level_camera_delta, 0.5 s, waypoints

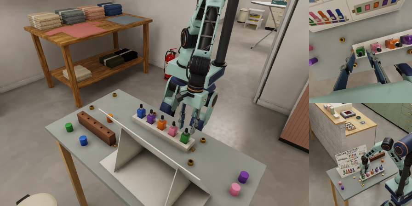R 155 588 651, -6 99 -9, -77 1 64, 46. Base. Camera 701, 1 58 81, 100 -2 0

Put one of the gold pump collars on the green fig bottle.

R507487443504500497500
